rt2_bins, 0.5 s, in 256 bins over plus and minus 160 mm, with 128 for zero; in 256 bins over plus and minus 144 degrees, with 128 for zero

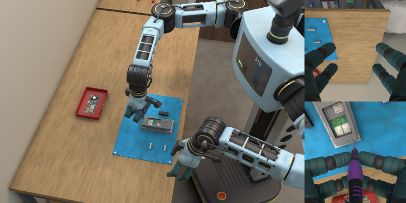R 516 -61 79, 2 0 -100, 73 68 2, 3, tips 18 -10 107, 19 9 107, -19 5 109, -19 -5 109. L 478 233 178, 31 -17 -94, 49 87 0, 58, tips 19 37 131, 19 -36 131, -19 -37 131, -19 36 131. Base. Camera 707 680 1135, -19 -59 -79, -95 31 0

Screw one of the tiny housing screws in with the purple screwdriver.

0 128 128 128 128 128 128 255 128 128 128 128 128 128 128 128 128 128 128 128 128 128 128 128 128 128 123 128 128 128 128 128 128 128 128 128 128 128 128 128 128 128
